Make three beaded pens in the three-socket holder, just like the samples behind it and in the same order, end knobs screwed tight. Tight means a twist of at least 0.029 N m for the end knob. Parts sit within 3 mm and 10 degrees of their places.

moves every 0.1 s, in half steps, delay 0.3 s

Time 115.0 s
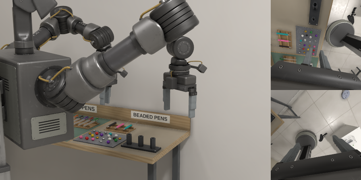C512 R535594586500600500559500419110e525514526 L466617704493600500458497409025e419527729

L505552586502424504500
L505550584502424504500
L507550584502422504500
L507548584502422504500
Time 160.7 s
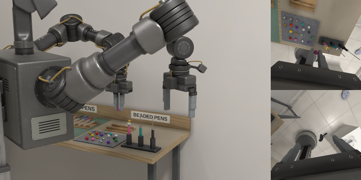C512 R535594586500600500559500419110e525514526 L484620697499600500588500453014e430533724

hold
L500500500500500498500
hold
hold
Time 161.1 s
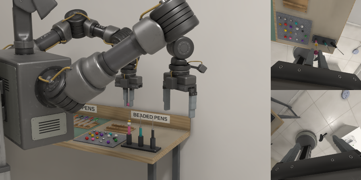C512 R535594586500600500559500419110e525514526 L492615693499600500588501453014e437528715

L500510500
L502520498
L500526500
L500524500
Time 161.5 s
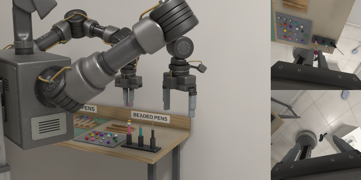C512 R535594586500600500559500419110e525514526 L492615694500600500588500453014e437528715

L500522500
L500520500
L500528500
L500538500
